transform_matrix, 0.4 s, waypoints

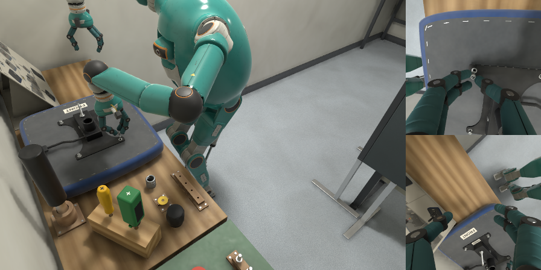R 417 -188 990, 0 -1 -100, -89 46 0, 75, tips 0 -47 145, 12 46 147, -12 46 146. L 432 224 864, -9 0 -100, 99 14 -9, 4, tips 0 11 146, 12 -12 147, -12 -9 146. Base. Camera 535 989 1523, -37 -63 -68, -88 48 4
right matrix: -0.461 -0.887 -0.001 0.417 -0.887 0.461 -0.008 -0.188 0.007 -0.003 -1.000 0.990; gripper: 0.075; thumb: 0.000 -0.047 0.145; index: 0.012 0.046 0.147; middle: -0.012 0.046 0.146
left matrix: -0.136 0.987 -0.086 0.432 0.991 0.137 0.003 0.224 0.015 -0.085 -0.996 0.864; gripper: 0.004; thumb: 0.000 0.011 0.146; index: 0.012 -0.012 0.147; middle: -0.012 -0.009 0.146
base: 0.000 0.000 0.000

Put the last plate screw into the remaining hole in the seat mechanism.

right thumb: 0.000 -0.047 0.146
left matrix: -0.136 0.988 -0.078 0.432 0.991 0.137 -0.004 0.224 0.007 -0.078 -0.997 0.856; gripper: 0.002; thumb: 0.000 0.009 0.145; index: 0.012 -0.009 0.146; middle: -0.012 -0.010 0.146
